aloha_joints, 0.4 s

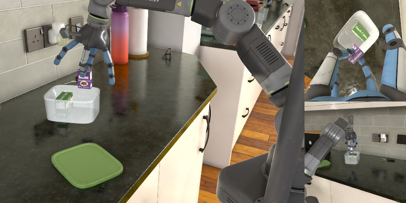R joints -12 44 60 56 141 -80 -84, 499 430 150, 17 22 -96, 79 -61 0, 15, tips 0 -13 147, 89 0 145, 0 18 147, -89 0 146. Camera -450 759 477, 79 -48 -39, -50 -86 4
[-0.210, 0.773, 1.046, 0.981, 2.457, -1.403, -1.469, 0.10, 0.000, -0.013, 0.147, 0.089, 0.000, 0.145, 0.000, 0.018, 0.147, -0.089, 0.000, 0.146]

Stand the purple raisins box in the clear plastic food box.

[-0.222, 0.786, 1.046, 0.976, 2.451, -1.395, -1.477, 0.00, 0.000, -0.005, 0.143, 0.089, 0.000, 0.145, 0.000, 0.007, 0.142, -0.089, 0.000, 0.146]
